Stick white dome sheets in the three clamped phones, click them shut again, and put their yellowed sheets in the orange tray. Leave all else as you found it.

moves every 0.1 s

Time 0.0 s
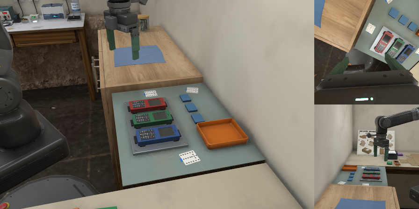C533 R474569439500600500571500430110e393475413

R500500500500500500460
R502502495500503500460
R507505487500508500460
R512509478500513500500
R515511473500516500500
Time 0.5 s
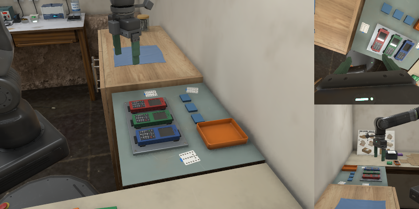C533 R477571434500600500563500423094e395475413

R516512471500517500467
R516512471500517500500
R517514470499518499500
R519517467499518499500
R520521464499516500500
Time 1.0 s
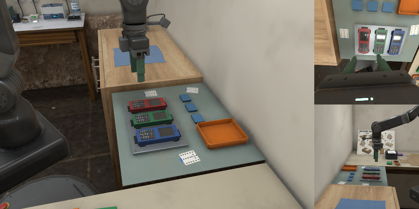C533 R488580416500600500532500405061e405477413

R521525463500513500500
R518525468500508499500
R514521475499504499500
R508513485499502500500
R503505494
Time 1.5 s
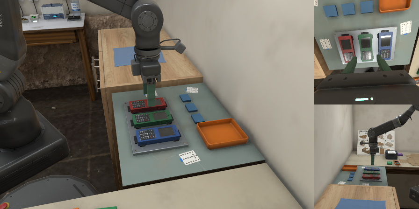C533 R495590402499600500521500402061e418480411

hold
hold
hold
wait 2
R498499501
hold
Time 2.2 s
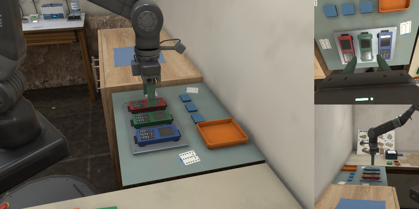C533 R495590402500600500521500402061e419480411

hold
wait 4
R500508501
R501517501
R502524501
R503526502500500499500
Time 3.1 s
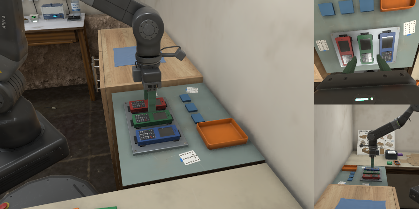C533 R496596403499600500521500402061e423482412

R502526502
R501523501
R501517500
R500511500
R499505501
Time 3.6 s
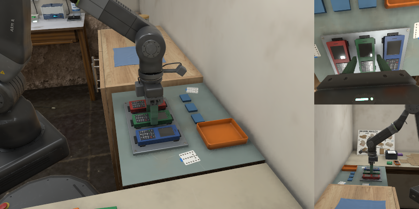C533 R497608403500600500521500402061e430485413

hold
hold
R499499500500500500481
hold
hold
R499500500
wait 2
R499499500
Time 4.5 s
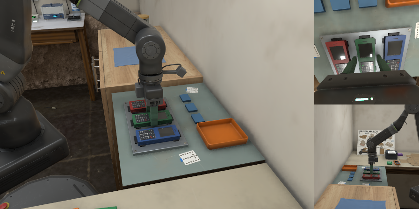C533 R497608403500600500521500402060e431485413

hold
hold
hold
R499493500
R499487500
R499481499
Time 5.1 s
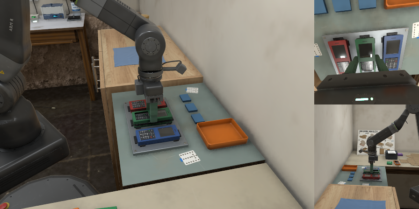C533 R497605403500600500521500402052e429485412

R499481494
R500486475
R500494455
R500499445
R501500444
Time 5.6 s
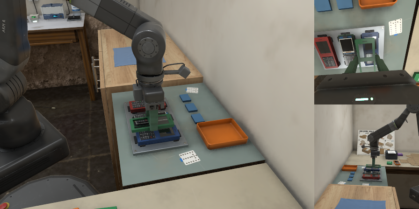C533 R497600387500600501521501402052e427484406

R501500445
R500501446
R499505452
R500512461
R500520478
